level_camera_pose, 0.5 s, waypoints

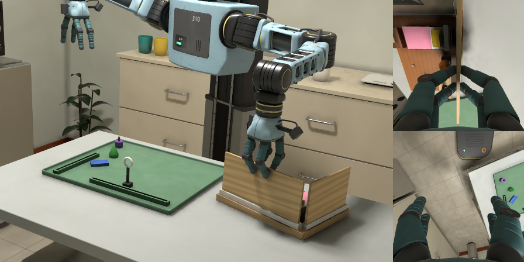R -373 282 1750, 0 100 0, 63 0 -78, 112, tips 19 -66 131, 19 66 131, -19 66 131, -19 -66 131. L 180 455 1151, -1 100 0, -71 0 -70, 0, tips 19 8 129, 19 -8 130, -19 -8 131, -19 7 131. Base. Camera 577, 2 31 95, 100 -6 0
R407571688500600500563500422112t500500500i500500500m500500500r500500500 L545614538499600500429500430000t500500500i500500500m500500500r500500500 B500500500

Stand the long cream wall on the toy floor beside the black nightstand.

R407571687500600500563500422112 L545614538500600500429500430000t500498499i500504498m500505498r500495497
